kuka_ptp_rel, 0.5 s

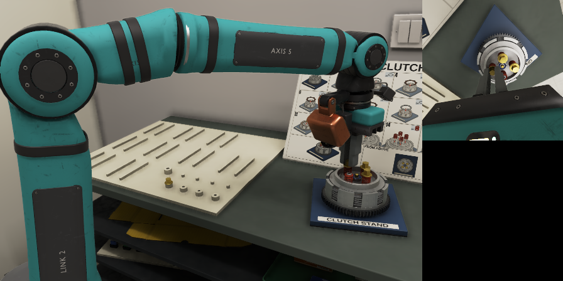R joints 48 2 97 0 81 168, 475 -454 967, 0 0 -100, -58 -82 0, 11. Camera -292 -443 1312, 86 35 -37, 35 -94 -6

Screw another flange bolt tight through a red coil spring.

PTP_REL {A1 -0.05, A2 0.12, A3 -0.23, A4 0.03, A5 0.22, A6 0.43}
GRIP(25.8)
